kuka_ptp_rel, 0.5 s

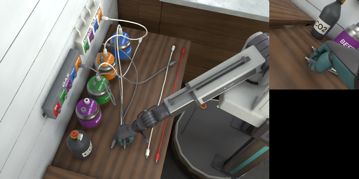R joints -54 65 102 -16 -25 36, 437 536 777, -3 17 -98, 84 54 7, 15, tips 15 31 123, 24 61 123, 7 61 123, -8 31 78, -18 32 70. Torso joints 709. Base. Camera 150 905 2155, 26 -42 -87, -85 -53 0

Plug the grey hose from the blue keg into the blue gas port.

GRIP(0.0)
SET_thumb({thumb_x 2.4, thumb_y 19.4, thumb_z -9.5})
SET_index({index_x -2.0, index_y -10.9, index_z -3.2})
SET_middle({middle_x -0.1, middle_y -10.4, middle_z -5.7})
SET_ring({ring_x 0.1, ring_y -1.3, ring_z -5.9})
SET_little({little_x 2.4, little_y -1.2, little_z -6.6})
